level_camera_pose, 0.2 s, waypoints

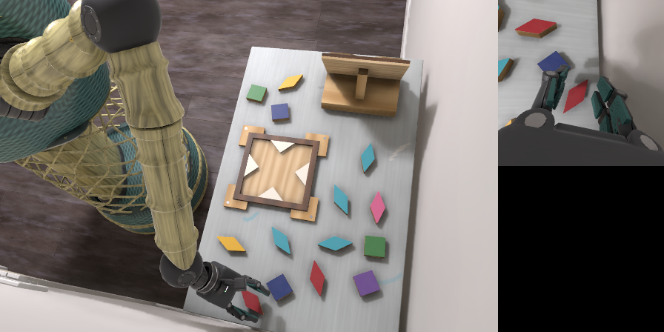R -165 1016 79, 50 83 -25, -45 0 -89, 52. Camera 1077, -15 91 38, 99 17 0
R459754270550583475455500411052

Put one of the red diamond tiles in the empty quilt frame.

R459756270550583476455500411052
